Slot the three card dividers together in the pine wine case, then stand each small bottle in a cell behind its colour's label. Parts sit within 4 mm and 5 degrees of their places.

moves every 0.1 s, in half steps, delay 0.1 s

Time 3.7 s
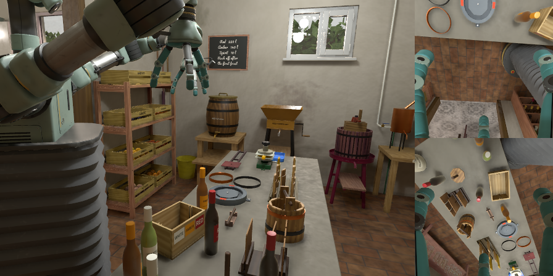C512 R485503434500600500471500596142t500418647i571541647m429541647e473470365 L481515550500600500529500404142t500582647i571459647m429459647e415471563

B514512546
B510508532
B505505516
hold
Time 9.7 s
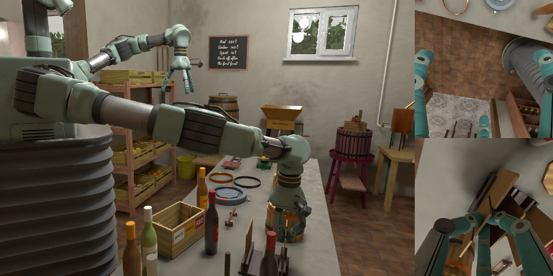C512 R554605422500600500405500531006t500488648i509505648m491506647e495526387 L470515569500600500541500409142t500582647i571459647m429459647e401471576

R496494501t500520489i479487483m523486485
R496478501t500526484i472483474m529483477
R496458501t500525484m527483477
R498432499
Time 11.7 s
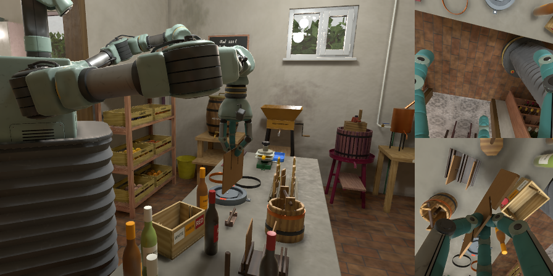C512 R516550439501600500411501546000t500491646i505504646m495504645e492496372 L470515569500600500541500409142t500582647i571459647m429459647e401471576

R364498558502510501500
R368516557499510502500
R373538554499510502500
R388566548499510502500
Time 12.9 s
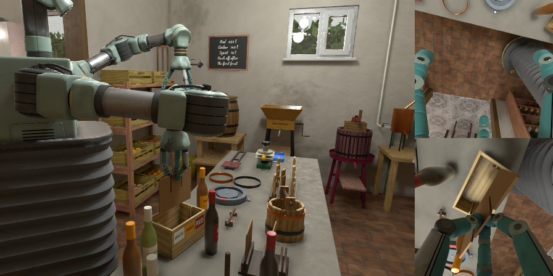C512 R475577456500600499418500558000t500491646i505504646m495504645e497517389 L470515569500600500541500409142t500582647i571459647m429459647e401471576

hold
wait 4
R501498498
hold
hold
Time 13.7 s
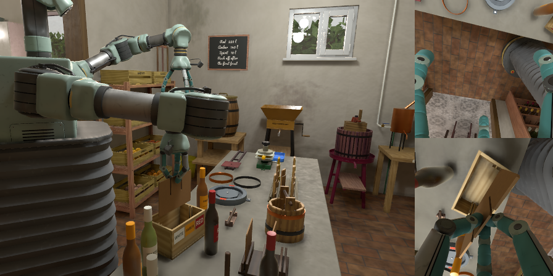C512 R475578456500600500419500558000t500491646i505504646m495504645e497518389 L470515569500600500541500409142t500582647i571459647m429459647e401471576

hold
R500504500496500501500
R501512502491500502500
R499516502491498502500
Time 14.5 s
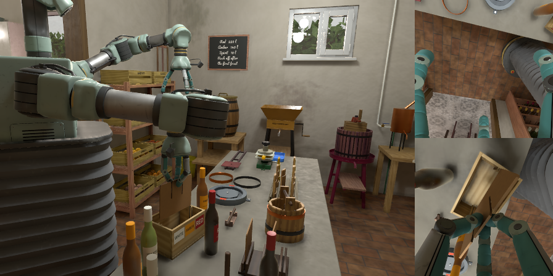C512 R476582457499600495418502558000t500491646i505504646m495504645e497519392 L470515569500600500541500409142t500582647i571459647m429459647e401471576

R501510502
R501510502
R500514500502500499500
R495520494505500497500
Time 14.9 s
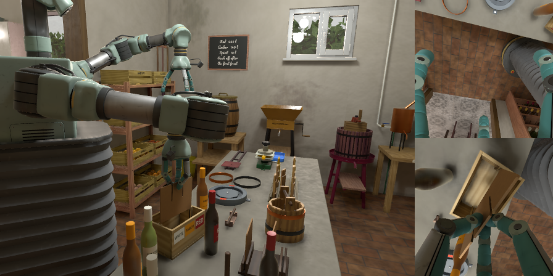C512 R476584457499600494418503558000t500491646i505504646m495504645e497521393 L470515569500600500541500409142t500582647i571459647m429459647e401471576

R493526489508500494500
R491520489
R494512492505500497500
Ri474484476
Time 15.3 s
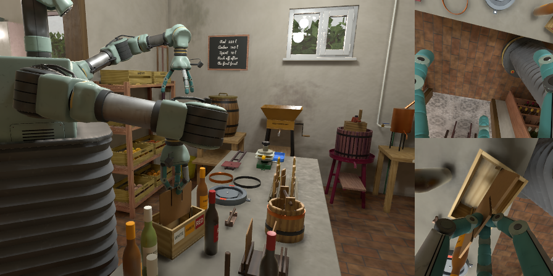C512 R476588456502600498418503558000t500491646i505504646m495504645e496524391 L470515569500600500541500409142t500582647i571459647m429459647e401471576

hold
hold
hold
R498512499
R498528499
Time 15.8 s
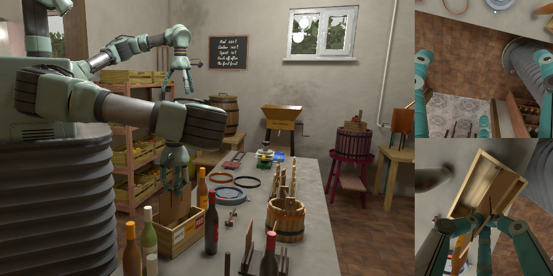C512 R476588456502600499418502558000t500491646i505504646m495504645e496524390 L470515569500600500541500409142t500582647i571459647m429459647e401471576

R498546499
R499556498
R497562497501500498500
R497562497
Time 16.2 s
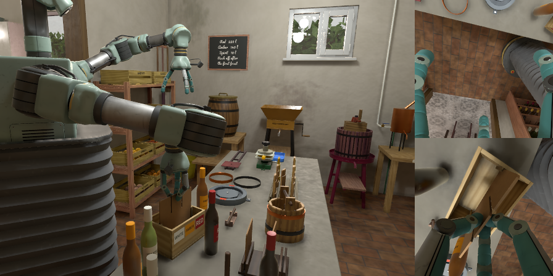C512 R476594456501600498418502558000t500491646i505504646m495504645e495528390 L470515569500600500541500409142t500582647i571459647m429459647e401471576

R498552499
R499540498t500519489i480487483m520487484
R498524499t500507497i492495496m507495496
Rt500499500i501500500m499500500
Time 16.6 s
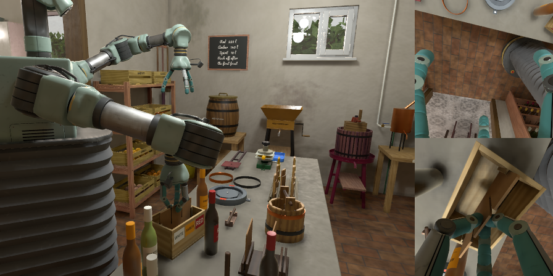C512 R475604456502600499418503558000t500491646i505504646m495504645e494534390 L470515569500600500541500409142t500582647i571459647m429459647e401471576

R498504499t500498500i501501500m498501500
Rt500497499i502501499m497501499
Rt500497499i503502499m497502499
Rt500488499i511506500m489505501
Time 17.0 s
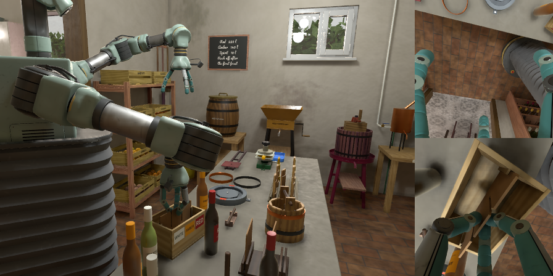C512 R475605456502600499418503558004t500488647i507506646m493506645e493535390 L470515569500600500541500409142t500582647i571459647m429459647e401471576

Rt500490500i512506501m489505502
Ri510504501
hold
R499494498m498501500
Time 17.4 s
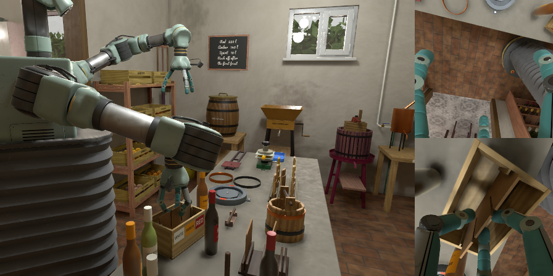C512 R475605456502600499418503558027t500477646i518511646m483510646e493535390 L470515569500600500541500409142t500582647i571459647m429459647e401471576

R499480498
R499460498500498500500t500498500i502501500m497502500
R501428498500496500500i502501500
R506402495500494500500
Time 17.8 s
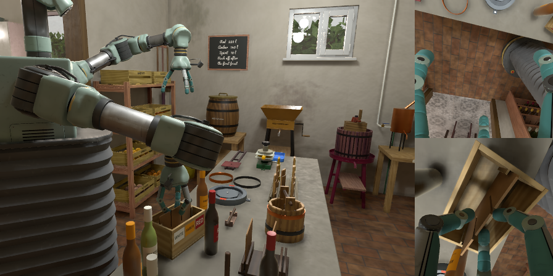C512 R475603456502600499418503558031t500476646i520512647m480512647e494534390 L470515569500600500541500409142t500582647i571459647m429459647e401471576

R520382489500490500500
R535376479500488500500
R560382468499488502500
R580396457499488502500
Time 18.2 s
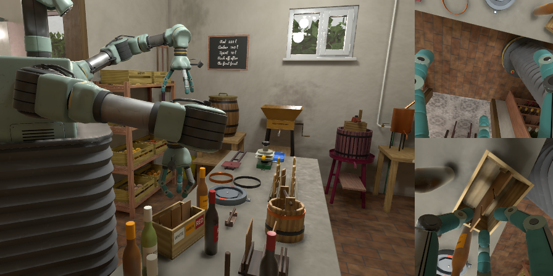C512 R478587455502600499416503554034t500475646i522513647m478513647e496523388 L470515569500600500541500409142t500582647i571459647m429459647e401471576

R601420449501486502500
R613442442502486501500
R623464437502486501500
R626480435500486500500
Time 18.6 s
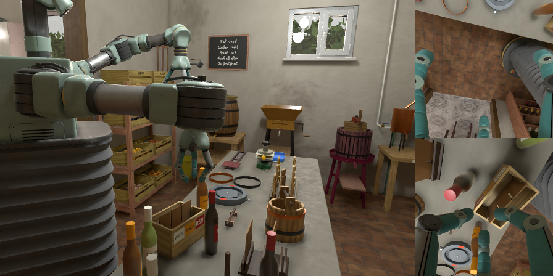C512 R493573448501600499412501548034t500475646i522513647m478513647e494512378 L470515569500600500541500409142t500582647i571459647m429459647e401471576

R628498434500486500500
R626516435500486500500
R618542439500486500500
R604566445500488500500
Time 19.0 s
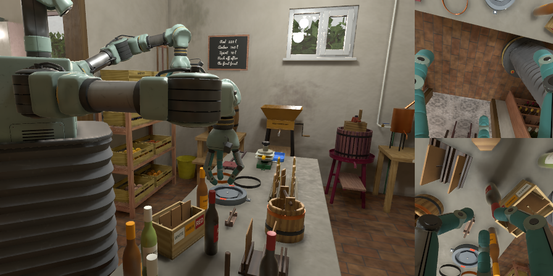C512 R514572438500600500409500541034t500475646i522513647m478513647e492509371 L470515569500600500541500409142t500582647i571459647m429459647e401471576

R582590456500488500500
R558604467500488500500
R533596481501490498500
R515576490501492498500
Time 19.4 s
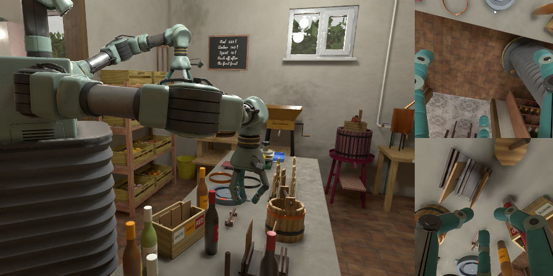C512 R529584431499600500406499535034t500475646i522513647m478513647e492514371 L470515569500600500541500409142t500582647i571459647m429459647e401471576

R506546495
hold
hold
hold
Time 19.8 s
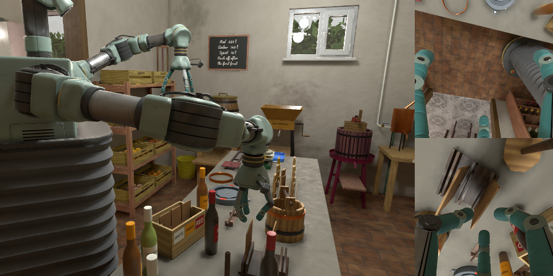C512 R531594429500600500405500531034t500475646i522513647m478513647e492520372 L470515569500600500541500409142t500582647i571459647m429459647e401471576

hold
hold
hold
R496498501
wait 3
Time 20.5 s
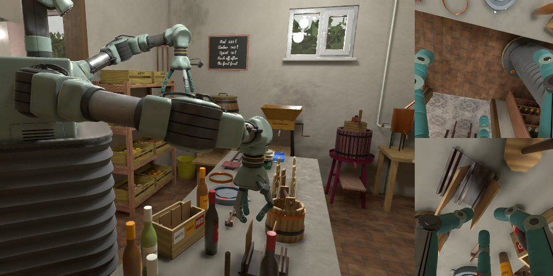C512 R531595429500600500405500531034t500475646i522513647m478513647e492520372 L470515569500600500541500409142t500582647i571459647m429459647e401471576

R498508501t500504500i497498500m503498500
R498520501t500505498i493496497m506496497
R498536501t500503500i497498500m503498500
R498544499t500504499i494497498m506496498
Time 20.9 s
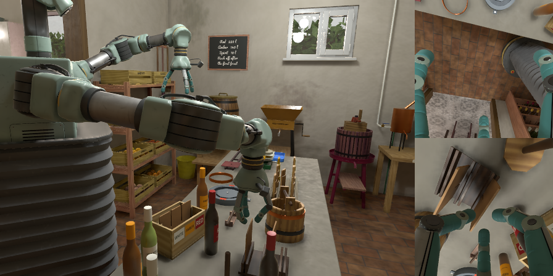C512 R531597430500600500405500531026t500479646i518510645m482511645e492521372 L470515569500600500541500409142t500582647i571459647m429459647e401471576

R498544499t500510496i487493494m513492494
R498540499t500503501i498499501m502498501
R498524499t500501502i501500503m500500503
Rt500499503i502501504m498501504
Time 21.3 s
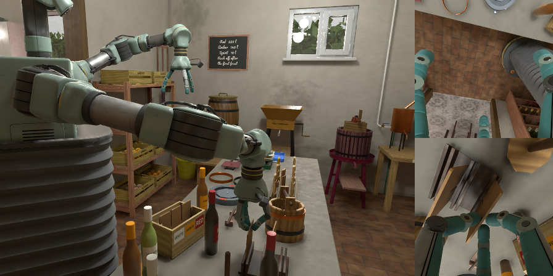C512 R531604430500600500405500531012t500484645i511507644m489506644e492525373 L470515569500600500541500409142t500582647i571459647m429459647e401471576

R498502499t500503501i498499501m502499501
Rt500505500i496497500m505498500
Rt500506500i495497500m505497500
Rt500505500i496497500m505497500
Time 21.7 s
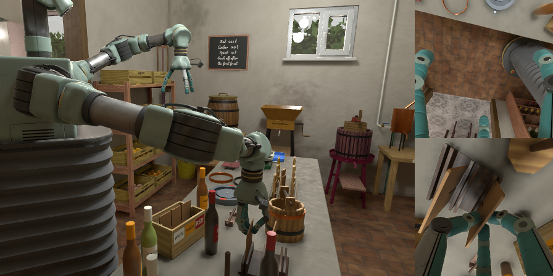C512 R531605430500600500405500531008t500487647i511506647m490506647e491526374 L470515569500600500541500409142t500582647i571459647m429459647e401471576

Rt500501500i495497500m503498500
Rt500500499i494497499m500500499
Rt500511494i488493492m512493492
Rt500520489i479487483m523487483
